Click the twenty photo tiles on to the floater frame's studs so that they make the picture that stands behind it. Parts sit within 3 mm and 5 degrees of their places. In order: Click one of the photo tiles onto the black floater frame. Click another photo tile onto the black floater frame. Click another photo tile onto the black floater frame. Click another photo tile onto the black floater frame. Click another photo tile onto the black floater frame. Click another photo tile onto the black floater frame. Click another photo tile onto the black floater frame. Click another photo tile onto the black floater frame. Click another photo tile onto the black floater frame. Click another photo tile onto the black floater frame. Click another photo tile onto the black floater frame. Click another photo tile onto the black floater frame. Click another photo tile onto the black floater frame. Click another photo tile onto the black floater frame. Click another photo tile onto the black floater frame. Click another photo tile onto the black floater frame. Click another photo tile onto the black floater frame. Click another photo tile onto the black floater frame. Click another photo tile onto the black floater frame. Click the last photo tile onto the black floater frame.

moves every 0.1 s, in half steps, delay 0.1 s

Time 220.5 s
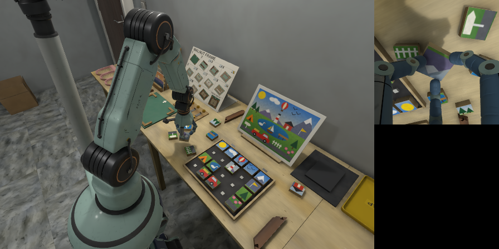C543 R493682425499600501520500598043t500474645i528513646m472513646e474543388

R611504428498438496500
R609508428498438496500
R607512429499440498500
R595514436499446498500
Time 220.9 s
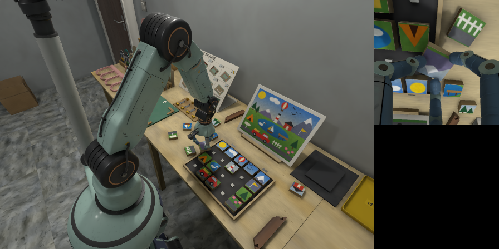C543 R517683409499600501473499596043t500474645i528513646m472513646e485544380

R584516444499452498500
R564514459499462498500
R544510472499476498500
R526506484499486498500
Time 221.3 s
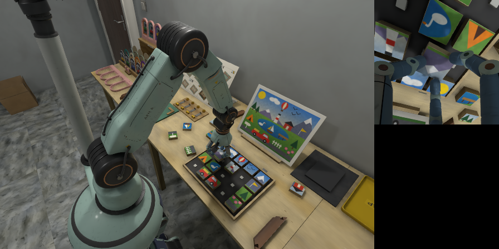C543 R533686398499600501444499583043t500474645i528513646m472513646e495548374

R512502493499492498500
hold
R502500499499500498500
R500500500
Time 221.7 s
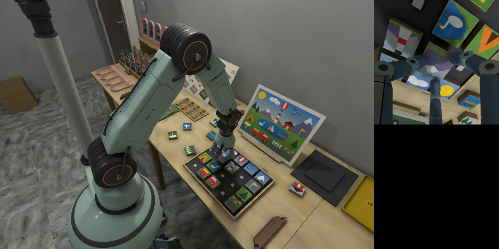C543 R535686396500600500440500580043t500474645i528513646m472513646e497550373

hold
R500502500
R499508498
R499516498
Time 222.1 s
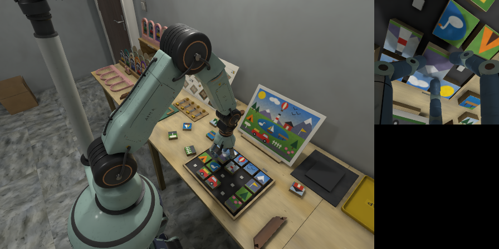C543 R535687396500600500440500580043t500474645i528513646m472513646e497550373

R500518500
R502514499
R500512500
R500512500
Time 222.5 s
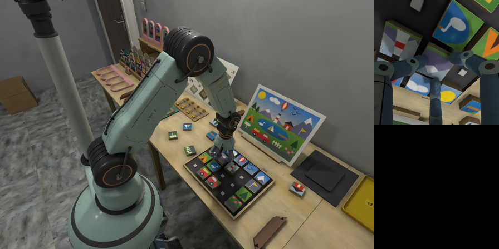C543 R536690396500600500440500580043t500474645i528513646m472513646e499552374

R500516500
R500518500
R499520498
R499526498
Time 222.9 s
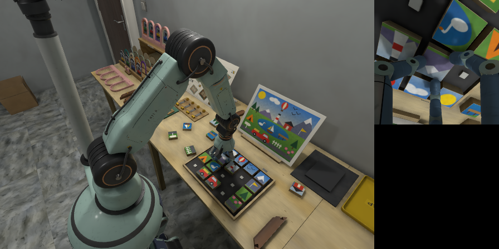C543 R536692396500600500440500580043t500474645i528513646m472513646e500553375

hold
hold
R498514501
R498504501
R498498501
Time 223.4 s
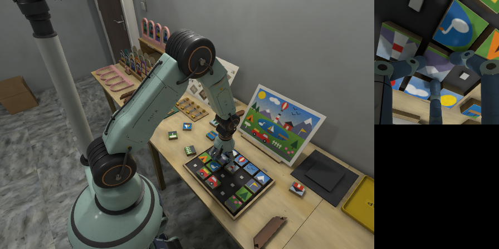C543 R536692396501600500440500580043t500474644i528513645m472513645e500553375

R498494501
R500494500
hold
hold
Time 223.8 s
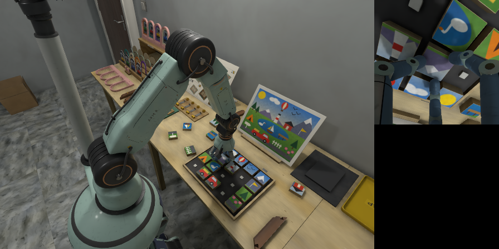C543 R536692396500600500440500580042t500474645i528513646m472513646e500553375

Rt500501499i490498497m510498497
Rt500495500i497502499m503502499
Rt500487501i505506500m495506500
R500496500t500485502i507508501m493508501
Ri508507501m492507501
Ri505504501m495504501
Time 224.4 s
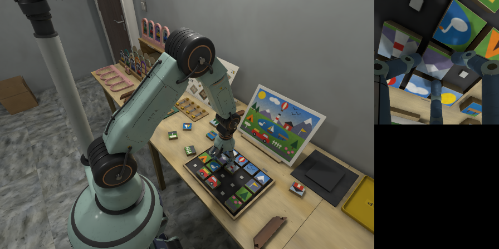C543 R536691396500600500440500580055t500464646i531517646m469517646e500553374

Ri502501500m498501500
hold
R497500499
R497496499
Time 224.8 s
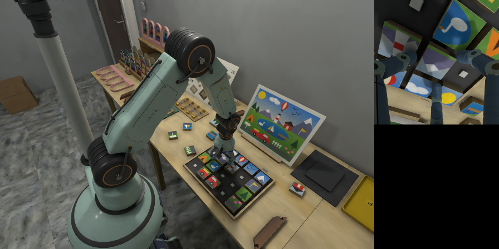C543 R536691396500600500440500580065t500459646i535520647m465520647e500553374

R500486500
R501474502
R498470517
R491472543
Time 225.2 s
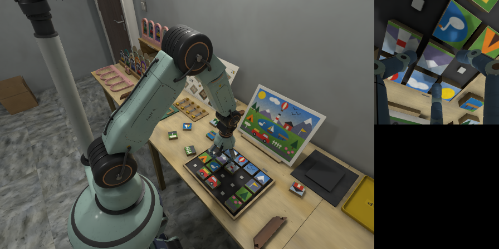C543 R535687396500600500440500580066t500459646i535520647m465520646e498551373

R486478571
R481484592
R479492602501498502500
R480498603
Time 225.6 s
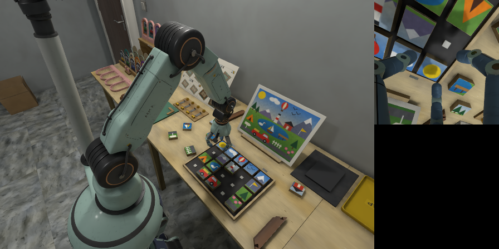C543 R532683413500600500440501580066t500459646i535520647m465520646e494550379

R480506599
R482512586500498500500
R485516567
R490516549
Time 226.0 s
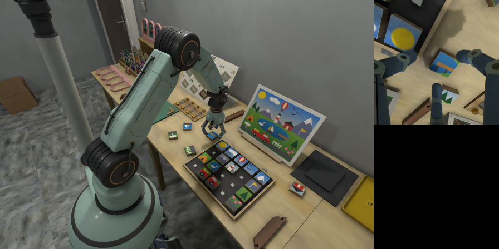C543 R529685433500600499439501579066t500459646i535520647m465520646e491556389

R494510531
R498506517
R499504507
hold
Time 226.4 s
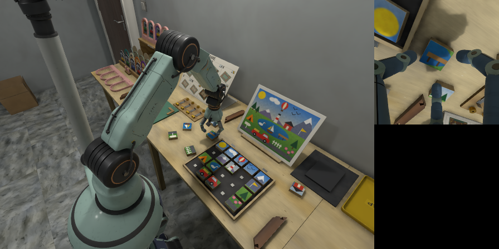C543 R527687439500600499439500579066t500459646i535520647m465520646e491559394

hold
hold
R501514497
R503530496
R501532497
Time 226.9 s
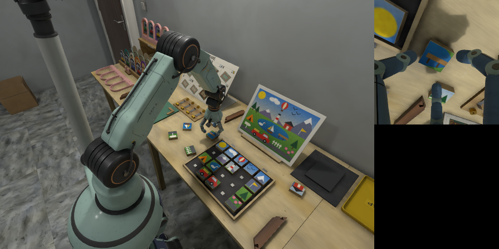C543 R527689439500600500439500579066t500459646i535520647m465520646e492560394

R500526500
R500518500
R500510500
R500506500
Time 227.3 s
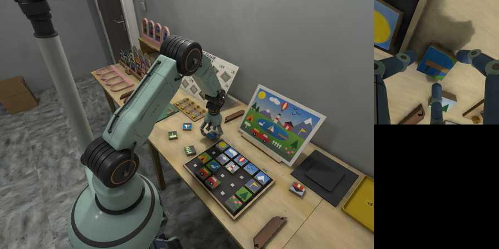C543 R528694439500600500439500579066t500459646i535520647m465520646e493564396

hold
hold
Rt500506500i495497500m505497500
Rt500512500i489494500m510494500
Rt500512500m510494500
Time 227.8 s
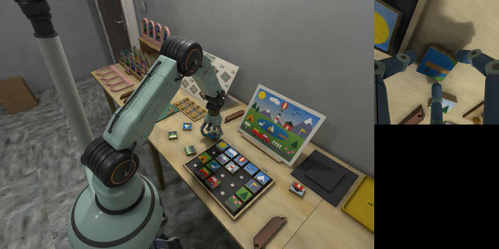C543 R528694439500600500439500579064t500460646i535520647m465520647e494564396

Rt500501500i498499500m502499500
Rt500504499i493496498m507496498
Rt500506498i490495497m510495497
Rt500509497i489494496m512494496
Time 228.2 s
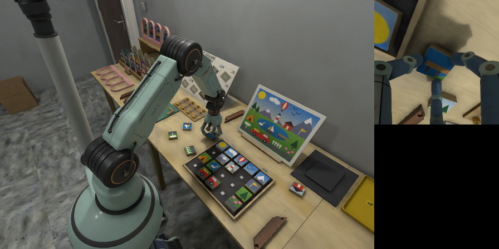C543 R528694439500600500439500579048t500468646i528516647m472516647e494564396

Rt500507498i487494496m513494496
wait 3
R500500500
R500498500
hold
R500496500
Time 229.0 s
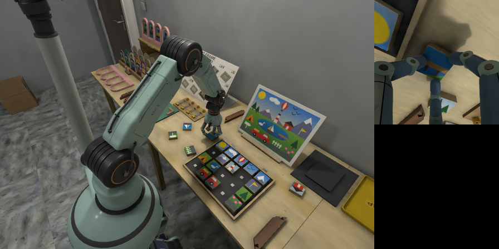C543 R528694439500600500439500579043t500474645i528513647m472514647e493564396

R500490500
R500482500
R500472500
R500466500
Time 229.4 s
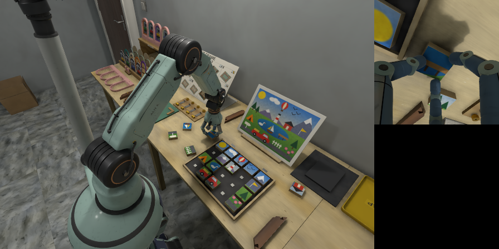C543 R528691439500600500439500579043t500474645i528513647m472514647e493563396

R500472500
R500480500
R500490500
R500496500
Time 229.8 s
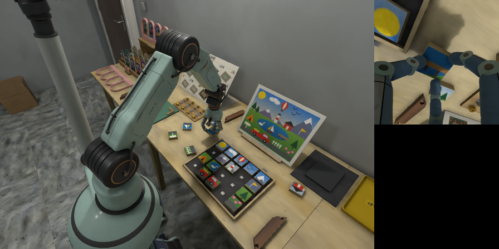C543 R528686439500600500439500579043t500474645i528513647m472514647e491559394

hold
hold
hold
R503498489500512500500
R506496477500526500500
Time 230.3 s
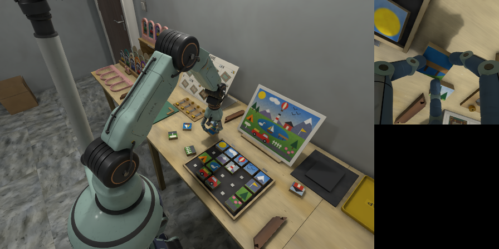C543 R528685439500600500440500580043t500474645i528513647m472514647e491559393

R508492464500540500500
R510490454500552500500
R511490444500564500500
R513490439500570500500
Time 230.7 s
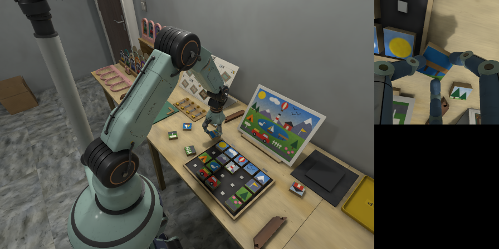C543 R529684430500600500470500595043t500474645i528513647m472514647e492556389

R513494439500572500500
R513494439500572500500
R513496439500572500500
R514496441500572500500
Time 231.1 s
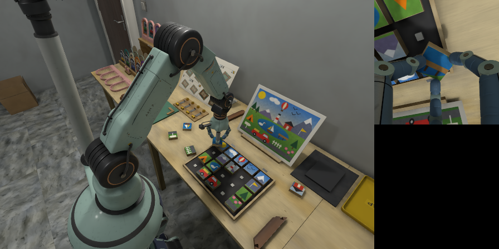C543 R532682416500600500524500597043t500474645i528513647m472514647e493551382

R513498439499572503500
R513498439498572501500
R513500439500572500500
R513500439500572500500
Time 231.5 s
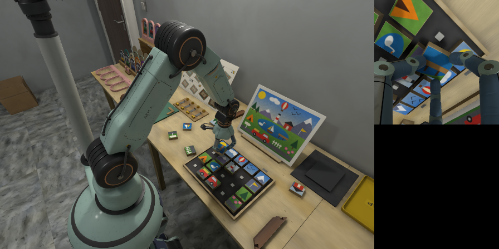C543 R535682403500600500571500570043t500474645i528513647m472514647e494548376

R514500436500572500500
R514502436500572500500
R513502439498572501500
R513504439498574501500
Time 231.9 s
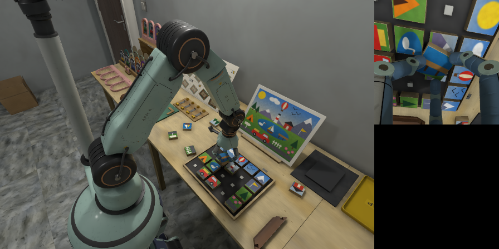C543 R537682389500600500597500522043t500474645i528513647m472514647e496546369

R512506437500574500500
R514506436500572500500
R514508436500572500500
R513512439499572498500
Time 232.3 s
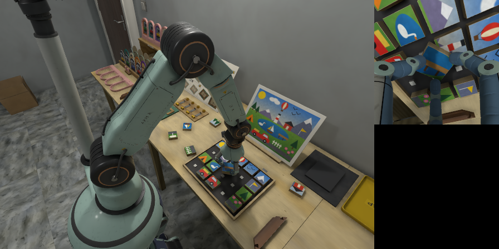C543 R540683376499600500595501468043t500474645i528513647m472514647e498546363

R511512444497566499500
R510510454498556501500
R508508464500542500500
R505506475500530500500
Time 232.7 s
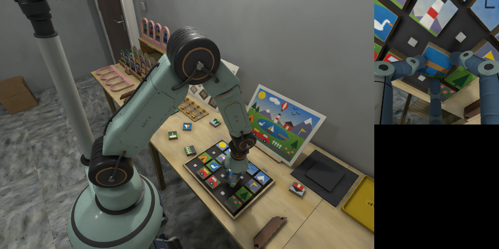C543 R542686364500600500570500428043t500474645i528513647m472514647e501547357

R501504486500518500500
R501502493
R501500497499502498500
hold
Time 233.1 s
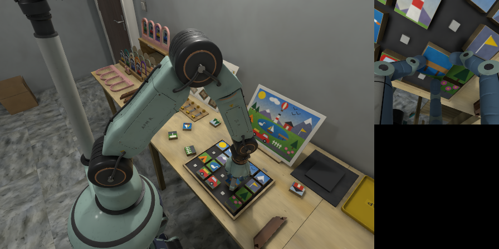C543 R543686362500600500561500421043t500474645i528513647m472514647e502547355

R500500500500500500500
hold
hold
R501508502
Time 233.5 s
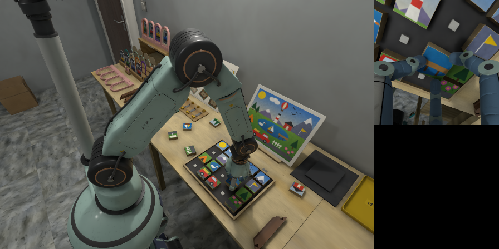C543 R543687361500600500561500421043t500474645i528513647m472514647e502547355

R499518503
R499518503
R501514502
R502512499
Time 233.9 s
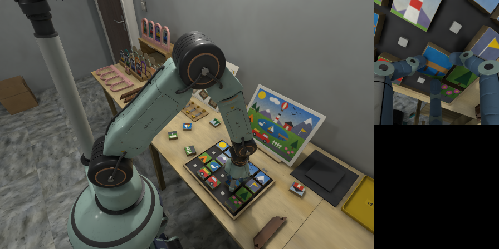C543 R543690362500600500561500421043t500474645i528513647m472514647e504549356

R500512500
R500516500
R500518500
R500522500
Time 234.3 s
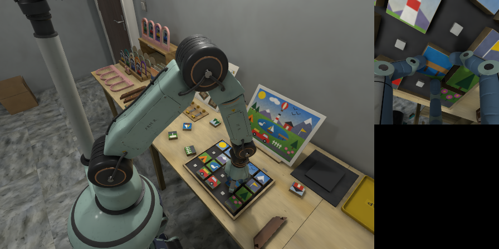C543 R543692362500600500561500421043t500474645i528513647m472513646e506551356

R500526500
R500526500
R500524500
R500514500
R500504500
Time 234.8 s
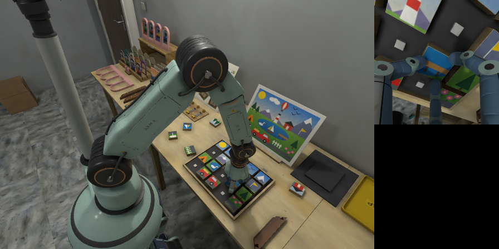C543 R543692362500600500561500421043t500474645i528513646m471514646e506551356

R500500500
R500496500
R500496500
R500496500
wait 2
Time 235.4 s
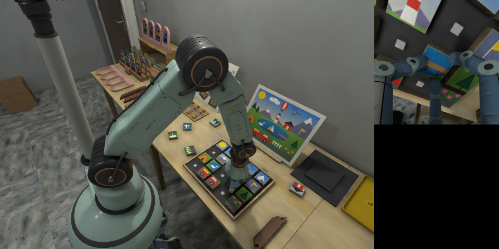C543 R543692362500600500561500421042t500474645i528513647m472513647e506551356

Rt500503499i489497496m511496496
R500496500t500496500i496501498m504501498
Rt500488501i505506500m496506500
Rt500485501i508507500m493507500
Rt500489501i509507500m492508500
Ri506504500m495504500
